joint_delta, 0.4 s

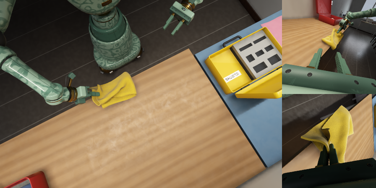R joints 72 57 -88 78 135 -56 35, 541 -286 69, 20 60 -77, 27 73 63, 5. L joints 32 63 -46 106 150 -40 104, 469 182 167, 34 -91 -25, -94 -35 0, 39. Torso joints 324. Base. Camera 797 -168 874, -17 10 -98, 51 86 -1

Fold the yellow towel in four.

R580496473552449442619498 B500500500
